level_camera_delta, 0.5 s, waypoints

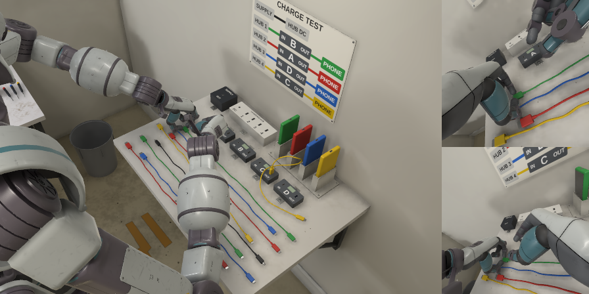R -76 971 1026, -50 55 67, 82 5 57, 14, tips 22 34 154, 23 82 155, 8 54 93. L -144 1080 1120, 0 100 0, -81 0 -59, 3, tips 24 -40 133, 27 -72 135, 8 -54 92. Base. Camera 1882, 0 73 69, 100 0 0

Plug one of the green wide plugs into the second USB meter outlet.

R500500500501500501501t500500500i499500500m500500500 L500491499500500499497t501490497i501508497m500500492 B500500500
